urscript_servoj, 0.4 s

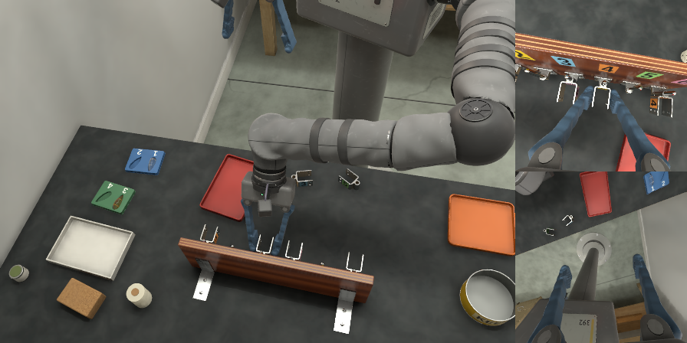R joints 112 34 -77 125 -103 123 -139, 327 -94 1162, 0 0 -100, 21 -98 0, 124. L joints 93 22 -109 99 -148 93 -102, 614 101 907, 46 18 -87, 37 -93 0, 29. Camera 857 361 1762, -38 -38 -85, -58 81 -10
servoj([1.9507, 0.5950, -1.3356, 2.1904, -1.7935, 2.1505, -2.4248]) # right
rq_move(0) # right
servoj([1.6311, 0.3903, -1.9047, 1.7210, -2.5762, 1.6262, -1.7885]) # left
rq_move(196) # left

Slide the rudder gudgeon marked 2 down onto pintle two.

servoj([1.7198, 0.4025, -1.8801, 1.7476, -2.5077, 1.6733, -1.8391]) # left
rq_move(255) # left
